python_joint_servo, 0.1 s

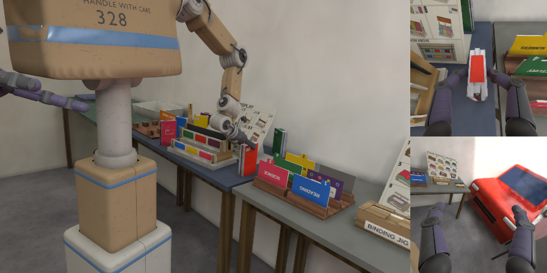R joints -47 30 42 139 -42 10 116, 305 -306 438, 81 55 -20, 58 -74 35, 126, tips 0 -74 146, 0 74 147. L joints 18 59 -95 91 -21 -84 -85, 137 595 116, 14 81 -57, 98 -17 0, 24, tips 0 19 145, 0 -21 146. Torso joints 736. Base. Camera 712 -506 506, -57 77 -28, 79 61 5
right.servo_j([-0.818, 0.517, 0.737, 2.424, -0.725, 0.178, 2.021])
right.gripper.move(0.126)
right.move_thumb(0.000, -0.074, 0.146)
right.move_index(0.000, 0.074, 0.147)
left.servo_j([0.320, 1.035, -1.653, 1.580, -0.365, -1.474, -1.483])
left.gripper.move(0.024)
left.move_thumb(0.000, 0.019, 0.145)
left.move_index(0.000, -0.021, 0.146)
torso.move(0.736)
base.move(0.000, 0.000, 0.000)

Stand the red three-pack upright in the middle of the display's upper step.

left.servo_j([0.315, 1.046, -1.643, 1.598, -0.370, -1.482, -1.484])
left.gripper.move(0.009)
left.move_thumb(0.000, -0.012, 0.128)
left.move_index(0.000, 0.026, 0.116)
